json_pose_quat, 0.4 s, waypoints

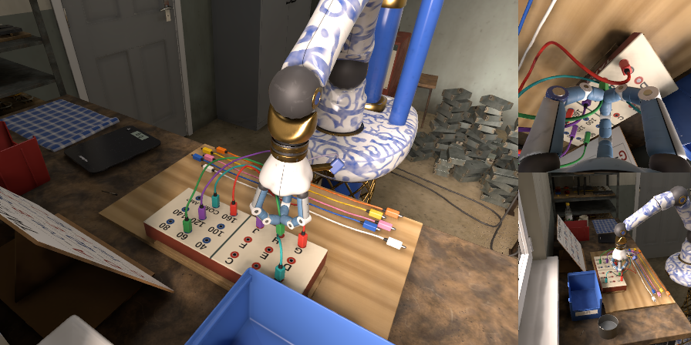R 550 72 90, 1 -1 -100, 97 25 0, 1, tips 0 -9 132, 5 3 131, -8 6 133. Base. Camera 968 263 521, -71 -41 -58, -52 85 3
{"arm": {"position": [0.550, 0.072, 0.090], "rotation": [0.004, 0.611, 0.792, -0.001], "gripper": 0.001, "thumb": [0.000, -0.009, 0.132], "index": [0.005, 0.003, 0.131], "middle": [-0.008, 0.006, 0.133]}, "base": [0.000, 0.000, 0.000]}

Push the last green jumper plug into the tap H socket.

{"arm": {"position": [0.549, 0.076, 0.083], "rotation": [0.003, 0.611, 0.792, -0.001], "gripper": 0.000, "thumb": [0.000, -0.001, 0.127], "index": [-0.002, -0.001, 0.125], "middle": [0.003, -0.002, 0.124]}}
